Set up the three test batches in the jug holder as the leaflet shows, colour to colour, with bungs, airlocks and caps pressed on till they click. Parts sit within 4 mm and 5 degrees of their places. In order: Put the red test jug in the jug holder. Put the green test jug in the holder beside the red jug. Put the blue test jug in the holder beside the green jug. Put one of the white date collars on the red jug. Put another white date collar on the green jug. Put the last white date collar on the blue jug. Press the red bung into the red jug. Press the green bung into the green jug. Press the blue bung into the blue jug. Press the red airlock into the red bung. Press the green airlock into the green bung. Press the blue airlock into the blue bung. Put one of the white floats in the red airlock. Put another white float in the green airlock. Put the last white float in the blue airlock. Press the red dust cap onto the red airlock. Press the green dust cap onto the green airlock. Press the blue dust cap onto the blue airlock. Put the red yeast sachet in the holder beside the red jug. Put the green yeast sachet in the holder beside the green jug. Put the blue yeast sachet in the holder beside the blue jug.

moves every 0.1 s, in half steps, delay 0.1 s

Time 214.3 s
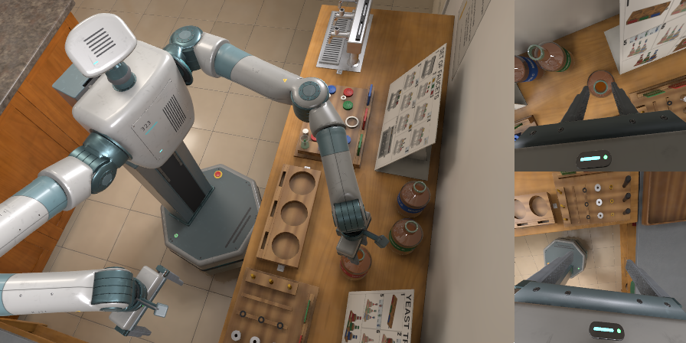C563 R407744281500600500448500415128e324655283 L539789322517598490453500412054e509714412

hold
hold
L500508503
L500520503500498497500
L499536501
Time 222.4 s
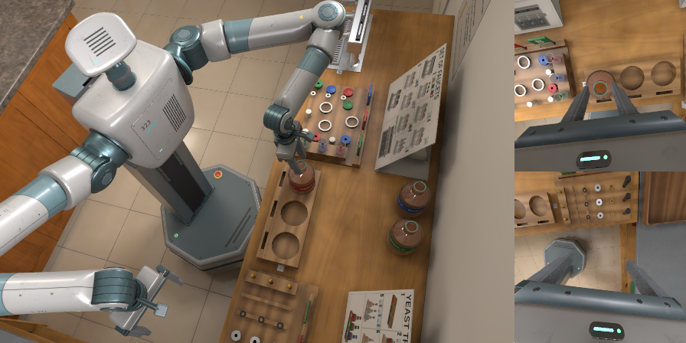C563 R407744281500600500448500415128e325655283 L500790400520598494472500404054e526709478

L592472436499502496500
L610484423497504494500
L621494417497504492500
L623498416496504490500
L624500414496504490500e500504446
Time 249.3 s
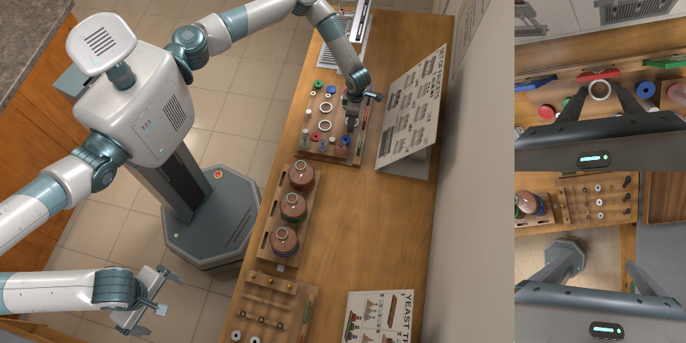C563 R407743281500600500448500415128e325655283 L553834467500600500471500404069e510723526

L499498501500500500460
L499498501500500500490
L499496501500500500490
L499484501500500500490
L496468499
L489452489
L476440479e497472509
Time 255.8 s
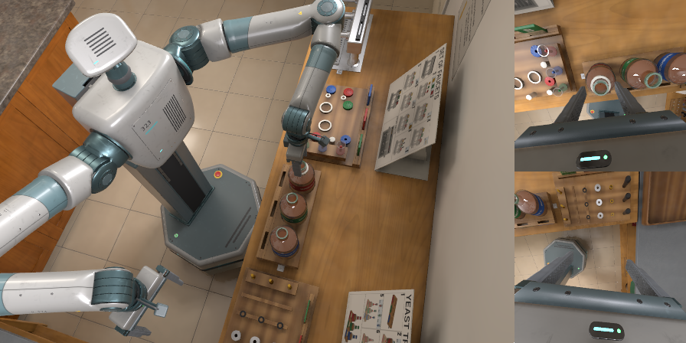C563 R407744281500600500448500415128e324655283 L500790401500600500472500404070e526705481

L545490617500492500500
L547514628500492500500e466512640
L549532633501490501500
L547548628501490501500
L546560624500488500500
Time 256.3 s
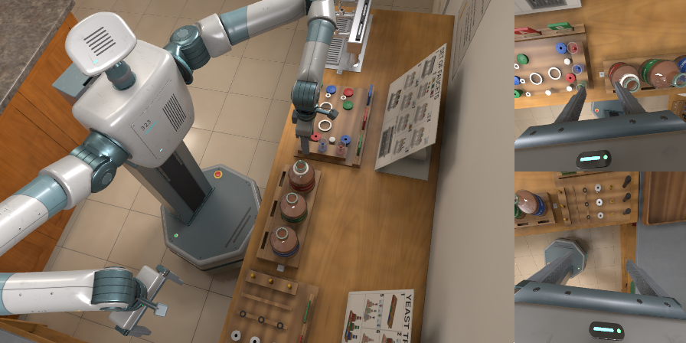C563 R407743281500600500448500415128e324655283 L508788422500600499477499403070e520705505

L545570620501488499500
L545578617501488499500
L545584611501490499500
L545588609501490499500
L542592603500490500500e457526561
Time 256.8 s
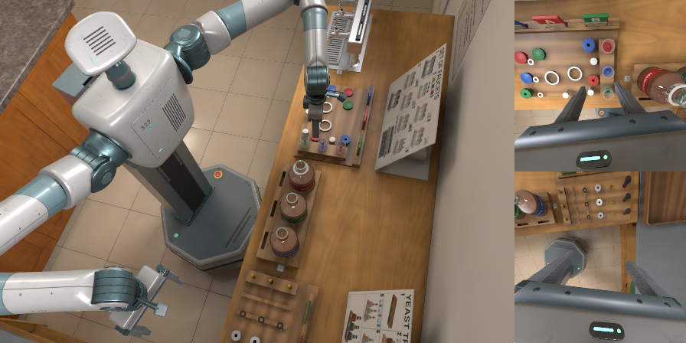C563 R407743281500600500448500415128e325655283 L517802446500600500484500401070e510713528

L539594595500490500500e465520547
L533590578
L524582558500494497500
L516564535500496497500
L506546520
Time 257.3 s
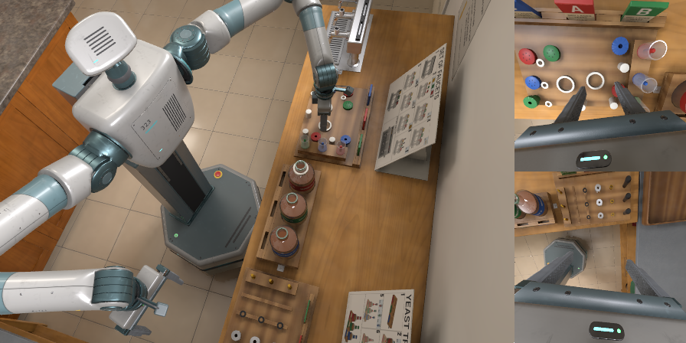C563 R407743281500600500448500415128e325655283 L525820463499600500490500401070e503717537

L503526508
hold
hold
hold
hold
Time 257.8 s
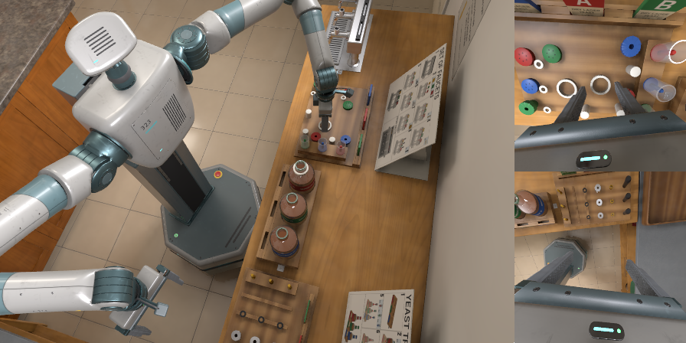C563 R407743281500600500448500415128e325655283 L526827466500600500491500400070e503719537

hold
hold
L499498499
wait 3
L500510500
L500520500
L500530500
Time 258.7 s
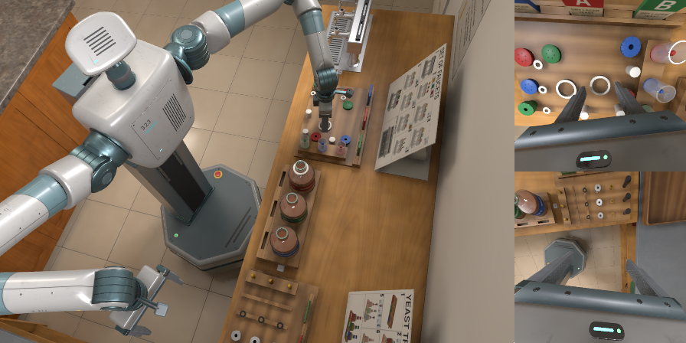C563 R407743281500600500448500415128e325655283 L526827465500600500491500400070e503719537

L500534500
L500528500
L499520501
hold
L497504500
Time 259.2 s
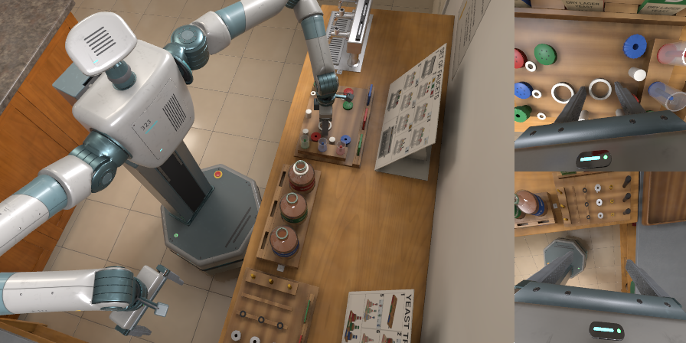C563 R407743281500600500448500415128e325655283 L526833465500600500491500400070e504722535

hold
L499500499500500500460
L500498500500500500460
L499498501500500500460
L499498501500500500490
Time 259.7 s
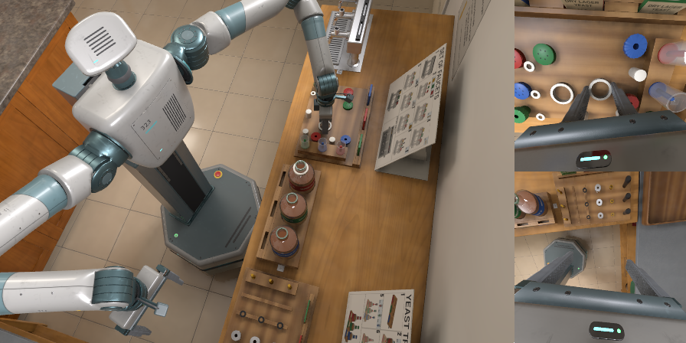C563 R407743281500600500448500415128e325655283 L526834465500600500491500400051e505722534

L499496501500500500490
L499484501500500500490
L497470500
L497448497
L497430494
L493406484500502500500
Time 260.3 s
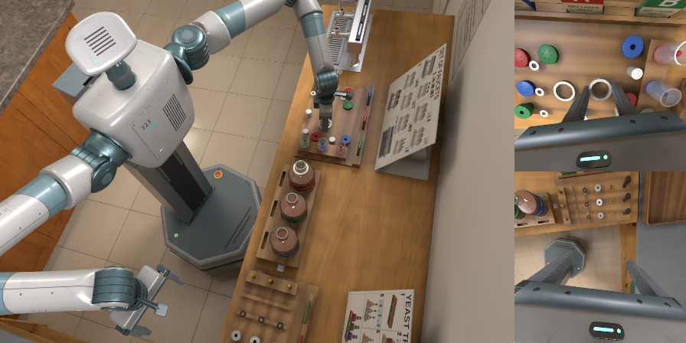C563 R407743281500600500448500415128e325655283 L526829465500600500491500400051e504721536

L486388472500504500500e500464503
L478382451500506500500
L471382432500506500500
L464394414501508501500
L460404401501508501500
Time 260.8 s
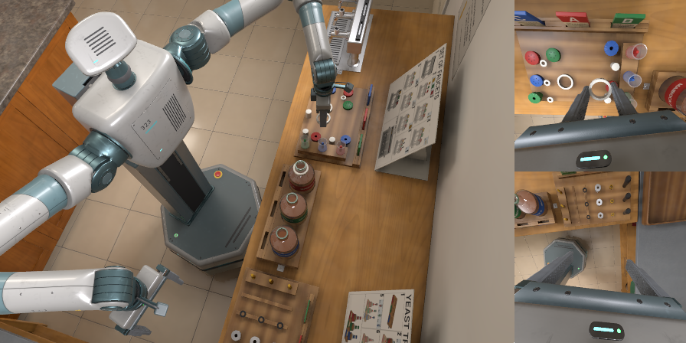C563 R407743281500600500448500415128e325655283 L523807456501600499488499401051e504714536

L455418389501508501500
L453428383500508500500e560466396
L450440377500508500500
L448446373500508500500
L447452372499508501500
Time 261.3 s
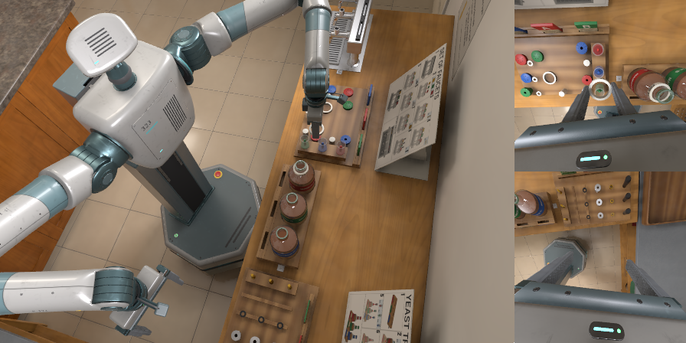C563 R407744281500600500448500415128e325656283 L515793434500600500483500401051e514708519

L447458369499508501500
L445464367499508501500e540474354
L445468367499508501500e532474346
L445472367500508500500
L444476366
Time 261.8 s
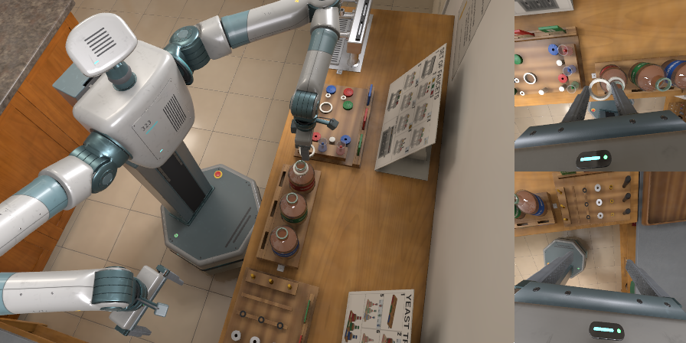C563 R407743281500600500448500415128e325655283 L505785407500600501477501403051e524703491

L445480365497506500500
L445484367497506500500e498492352
L450492374497506500500e489492357
L453500386497506500500e485502370
L463514410e485510398
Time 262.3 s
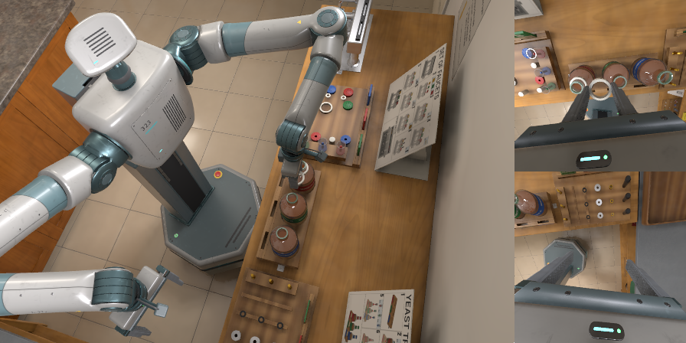C563 R407744281500600500448500415128e325655283 L495782381500600501473501404051e525700461

L473526437e490520431
L484532465
L493530484
L497522497
L499516501500502500500
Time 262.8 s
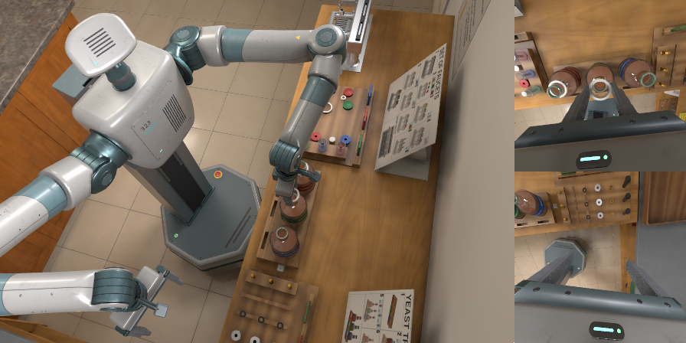C563 R407744281500600500448500415128e325655283 L491787370500600500472500404051e524703447

hold
L499504501
hold
hold
hold
hold
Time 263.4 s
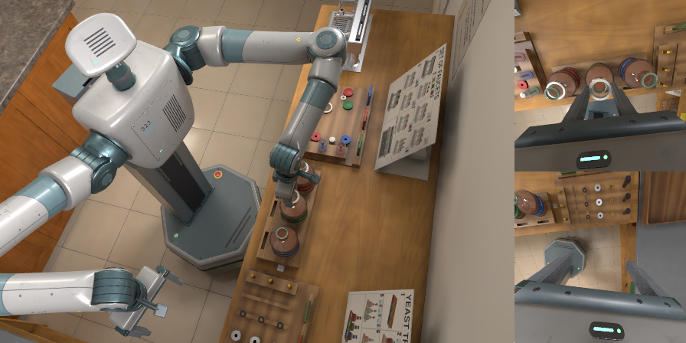C563 R407744281500600500448500415128e324655283 L490789370500600500471500404051e524704446

hold
L499498504
L500498506
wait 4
L500504503
L500510503
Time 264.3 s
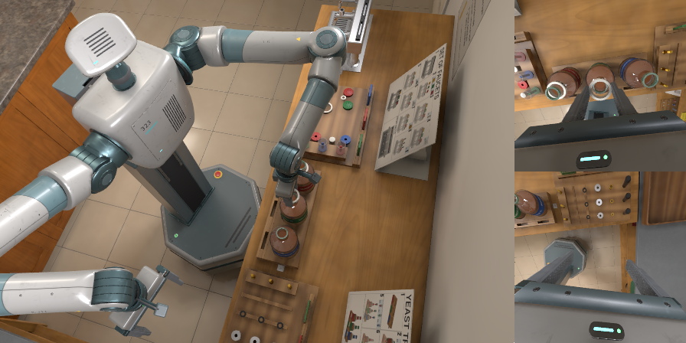C563 R407744281500600500448500415128e324655283 L491789370500600500471500404051e524704447

L500524503
L500534503
L500542503
L500542503
L499534501
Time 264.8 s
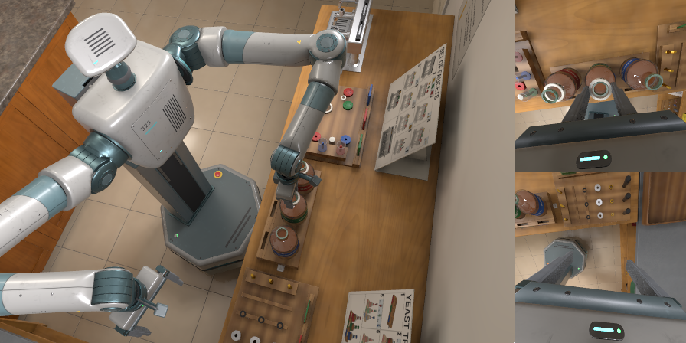C563 R407744281500600500448500415128e324655283 L491794370500600500471500404051e524708446

L499522501
L499512501
hold
hold
hold
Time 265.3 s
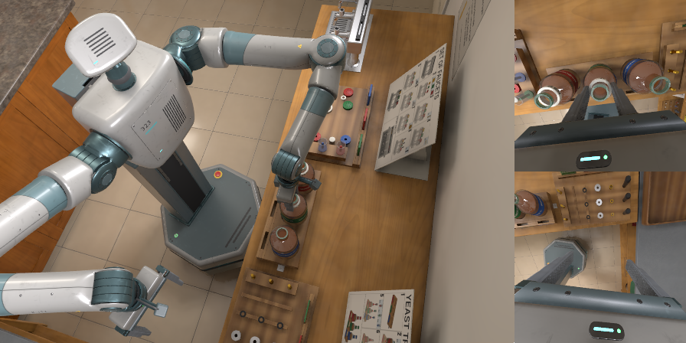C563 R407744281500600500448500415128e324655283 L491799370500600500471500404051e524711446

L500498503500500500513
hold
hold
hold
hold
L499486504
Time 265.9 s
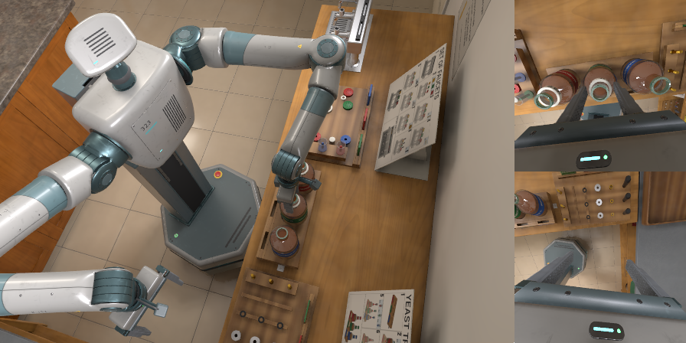C563 R407744281500600500448500415128e324655283 L491799370500600500471500404064e524711446

L499472504
L499452504
L501438507499498499505
L509434531500496500500
L519438564500494500500
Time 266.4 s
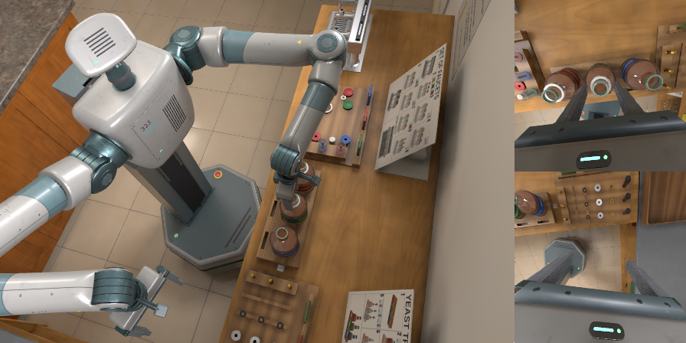C563 R407744281500600500448500415128e324655283 L491791371500600500472500404069e524707447

L530452597500490500500e513466603
L540466621500486500500e512476627
L543482636500484500500e508486646
L546492641500482500500e499496648
L545504643501482501500
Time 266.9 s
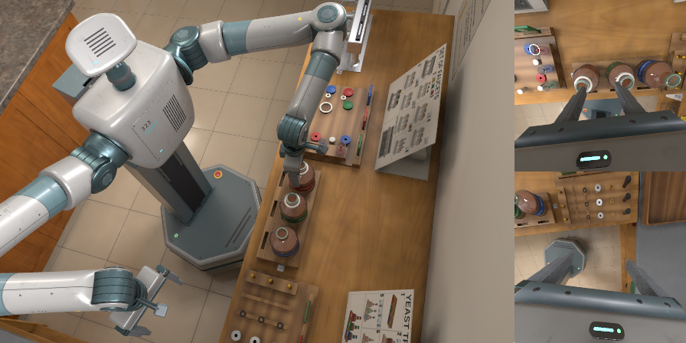C563 R407743281500600500448500415128e324655283 L498784391500600499480499402069e526701467

L545512643501480501500
L545522643501480501500
L543530641501480499500
L542538640501478499500e460524643
L542546637501478499500
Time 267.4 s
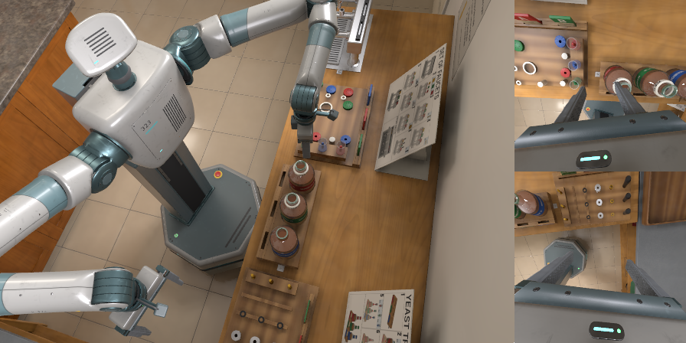C563 R407744281500600500448500415128e324655283 L507787418500600499493499400069e522704498

L542552634500478500500
L540558633501478501500
L539562631501478501500
L539562628501478499500
L539564628501478499500
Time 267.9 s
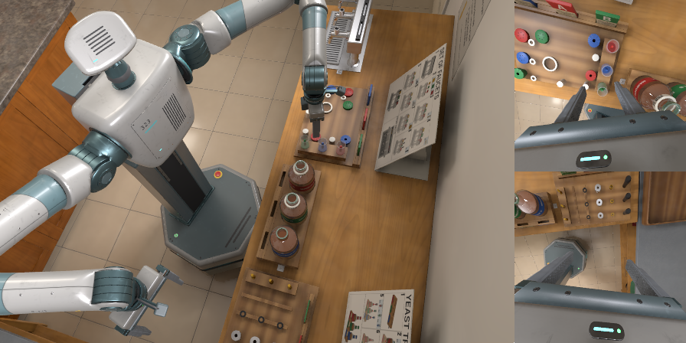C563 R407743281500600500448500415128e325655282 L515798444499600499508499400069e511710525

L539566628501478499500
L539566628501480499500
L539568628501480499500
L539568626501482499500
L536568620500484500500
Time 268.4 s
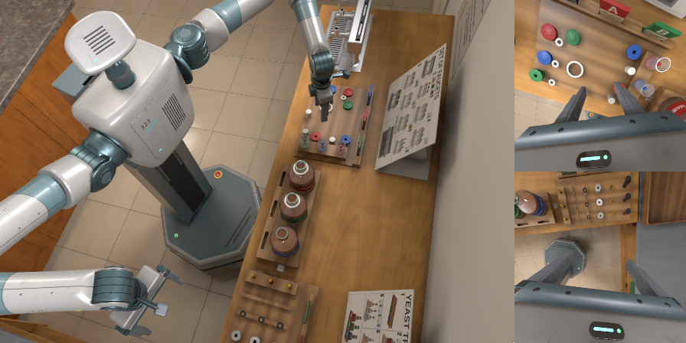C563 R407743281500600500448500415128e325655282 L523812469500600500522500403069e498715543

L530566603500486500500
L523562582
L516550555500492497500
L509538534
L503524517
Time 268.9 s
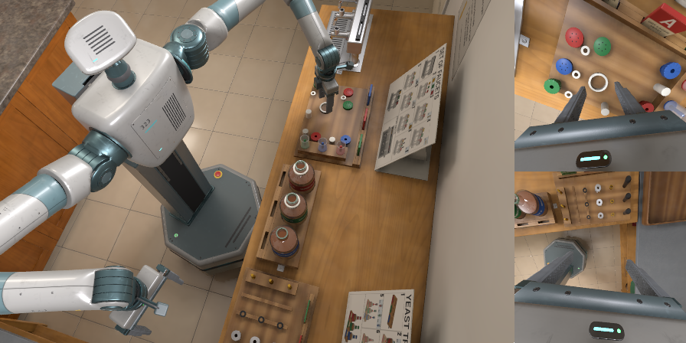C563 R407743281500600500448500415128e325655282 L528824487499600500530500405069e490717551

hold
hold
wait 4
L499498499
L499498496
hold
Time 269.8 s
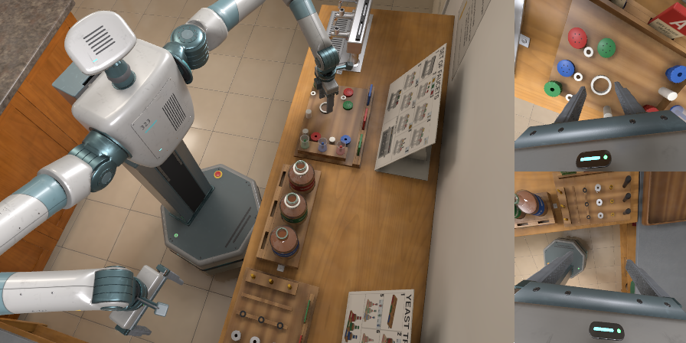C563 R407743281500600500448500415128e325655282 L529827488500600500531500405069e489717551

hold
hold
hold
L500508500
L500520500
L500530500
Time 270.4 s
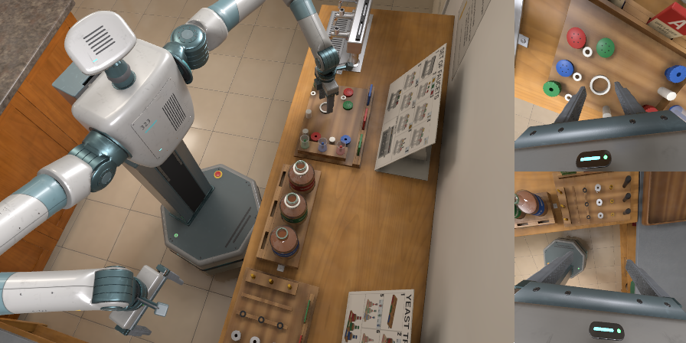C563 R407743281500600500448500415128e325655282 L529827488500600500531500405069e490717551

L500534500
L500528500
L497520500
hold
hold
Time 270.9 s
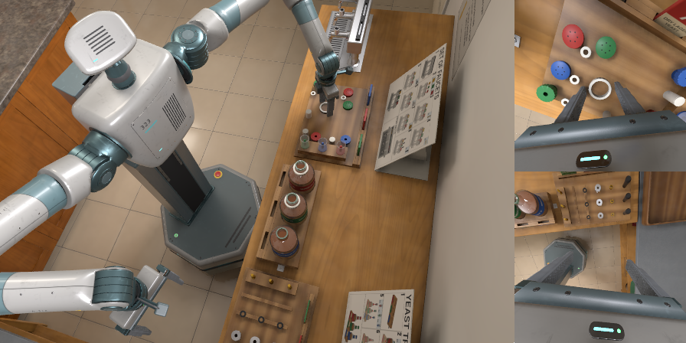C563 R407743281500600500448500415128e325655282 L529833488500600500531500405069e492719549

hold
L500498500500500500460
L500498500500500500460
L500498500500500500460
L499498501500500500490
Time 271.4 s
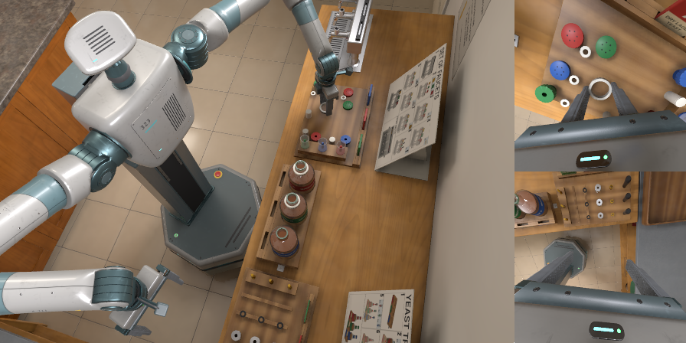C563 R407743281500600500448500415128e325655282 L529834487500600500531500405053e492719548

L499496501500500500490
L497484500500500500490
L499468499
L496450493500502500500
L493434482500504500500
L483422458500506500500
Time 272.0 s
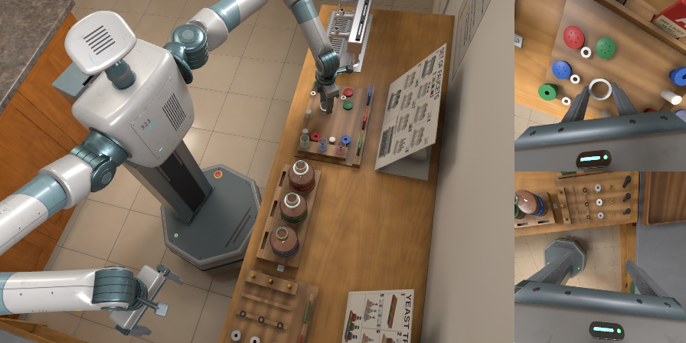C563 R407743281500600500448500415128e325655282 L529830487500600500531500405053e491718550

L477412432500508500500e518484487
L470412411501510501500e534482472
L465414396501512501500e548484454
L463420387501514501500e559484440
L460424381500514500500e565482429
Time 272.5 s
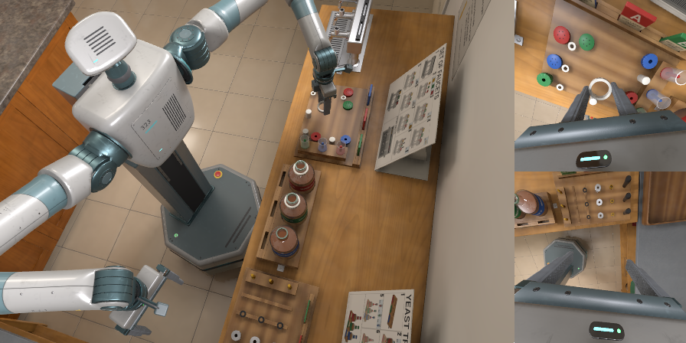C563 R407743281500600500448500415128e325655283 L525814474500600500525500403053e494715547

L458430380500514500500e569480419
L457434379500516500500e572480410
L455438374500516500500e572476402
L457440373499516501500e570474392
L455442372499516501500e567472384
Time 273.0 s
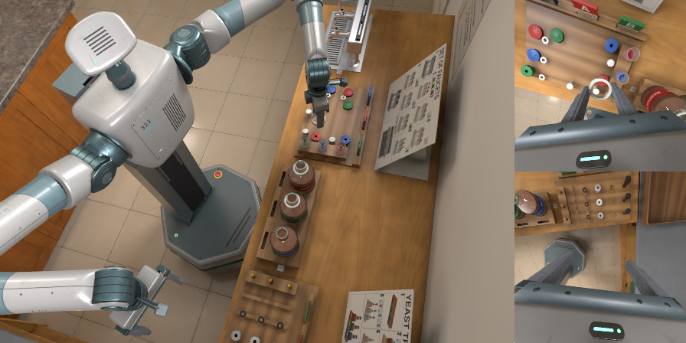C563 R407743281500600500448500415128e325655283 L517800450500600500515500401053e507712531

L455444372499518501500e563474374
L454448370500518500500e559472364
L454452370500518500500e553470358
L453456369500518500500e546472357
L453460369499518501500e536472353
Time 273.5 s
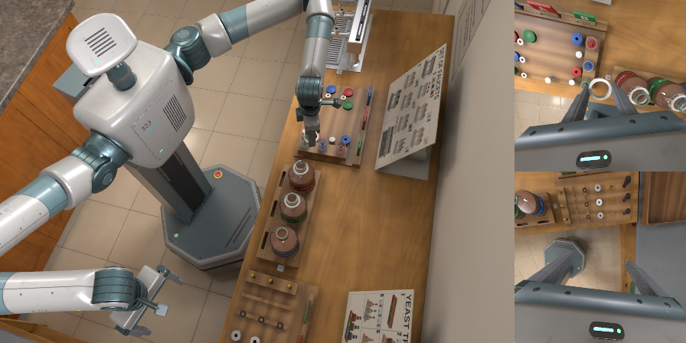C563 R407743281500600500448500415128e325655283 L509790424500600500504500400053e520706506

L453464366497518500500
L453468366497518500500
L453472366499518499500
L451476365500516500500
L451482365500516500500e495488349
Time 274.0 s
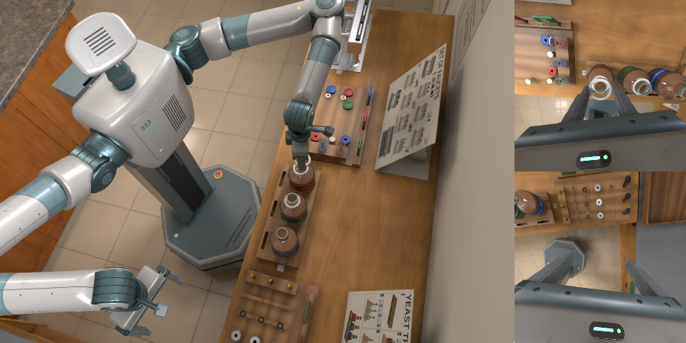C563 R407744281500600500448500415128e325655283 L500783397500600500491500400053e526701477

L451486365499516501500e485488350
L451490365497516500500e478494354
L451494365497514500500
L451498365497514500500
L453504366497512500500
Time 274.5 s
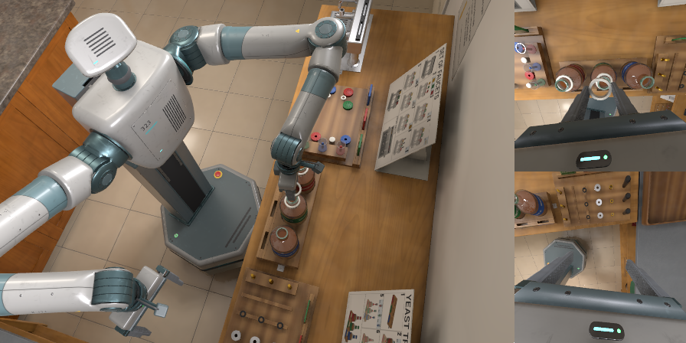C563 R407744281500600500448500415128e325655283 L491780370500600501481501402053e523699447

L457510373497512500500
L460516384499510499500
L468522410499508499500
L476528434
L487530462497504500500
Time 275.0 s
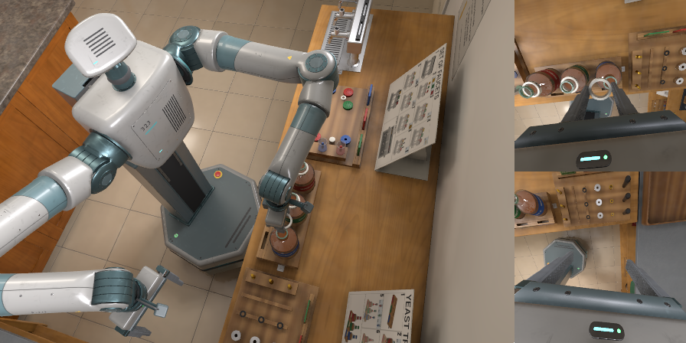C563 R407744281500600500448500415128e325655283 L483783345500600501473501404053e515703423

L493528482
L497522494
L499516501
hold
hold
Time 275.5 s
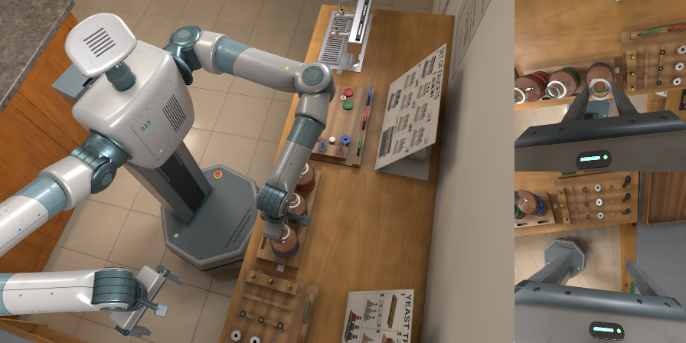C563 R407744281500600500448500415128e325655283 L481788340500600500472500404053e513707418

L500500503
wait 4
L499498504
L500498506
hold
hold
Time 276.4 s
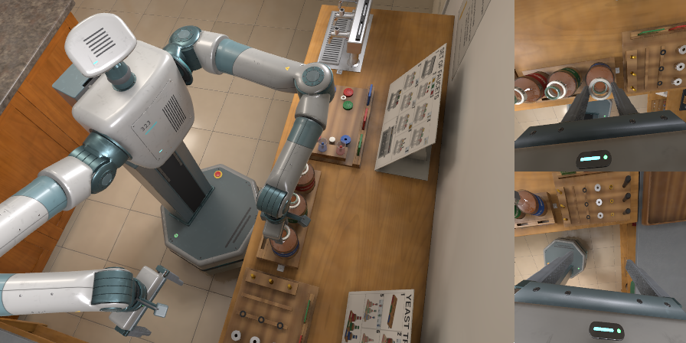C563 R407744281500600500448500415128e325655283 L481789340500600500472500404053e513707418

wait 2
L497502503
L497510503
L497522503
L497534503
L499540501e497522494
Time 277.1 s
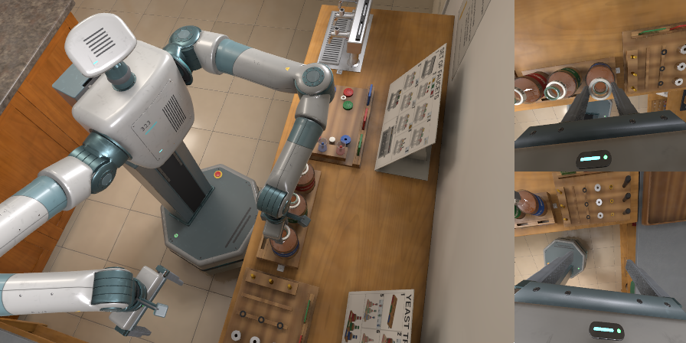C563 R407744281500600500448500415128e325655283 L481790340500600500472500404053e513708418

L499542504
L500534503
L500524503499500499500
hold
hold
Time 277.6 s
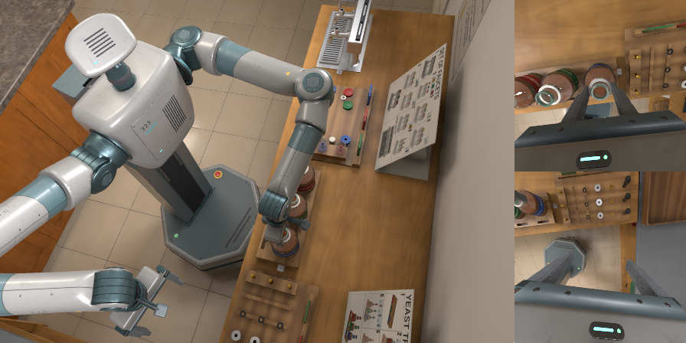C563 R407744281500600500448500415128e325655283 L481798340500600500471500404053e513712417

hold
hold
L500498503500500500512
hold
hold
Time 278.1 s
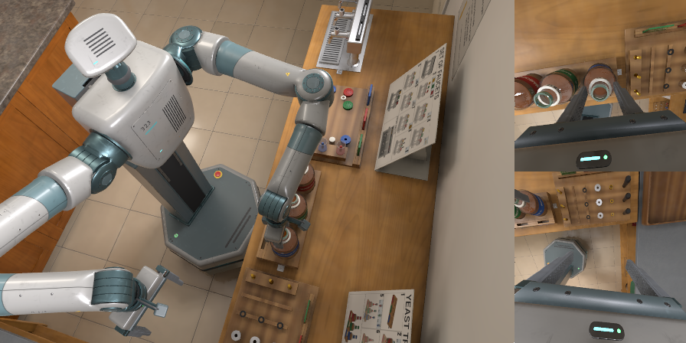C563 R407744281500600500448500415128e325655283 L481799340500600500471500404065e513712417

hold
L499496504
L499486504
L500472503
L500452503
L500436506500498500485
L507432527500494500500
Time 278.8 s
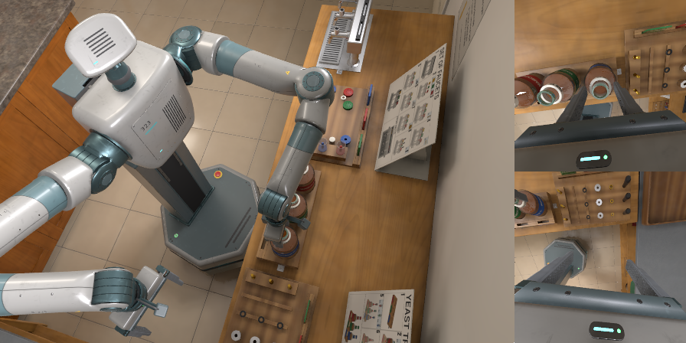C563 R407744281500600500448500415128e325655283 L481795340500600500472500404065e513710418

L517438556500488500500
L532454590500480500500
L540472616500474500500
L549486630500470500500e545484620
L549496635501466501500e540486627
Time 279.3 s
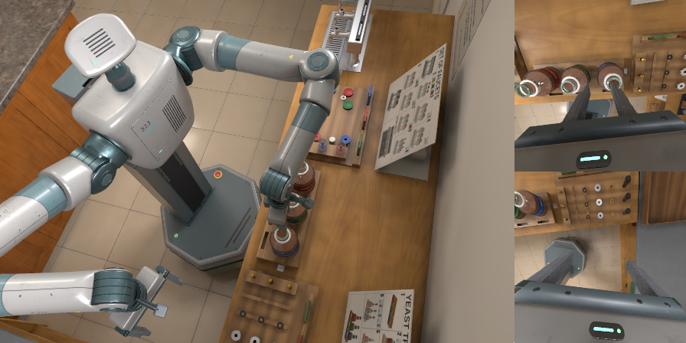C563 R407744281500600500448500415128e325655283 L485785352501600500480500402050e518703429

L550500637501464501500
L549502638501462501500
L552504638501460501500
L552504638501458501500
L552506638501456501500
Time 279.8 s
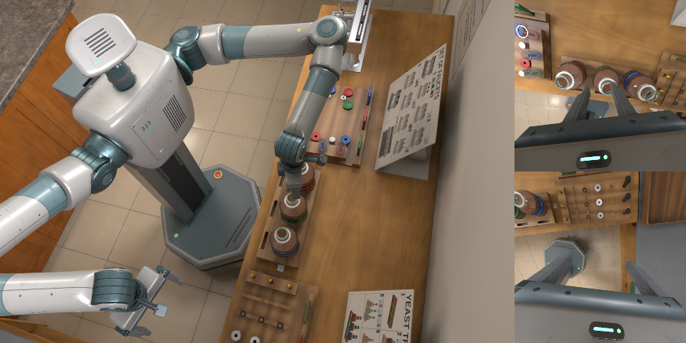C563 R407744281500600500448500415128e324655283 L496785378500600499505499400050e525701457

L550508640500456500500e498508644
L549510638501456499500e491506643
L549512638501456499500e482506643
L549514638501456501500e474510643
L549518638501456501500
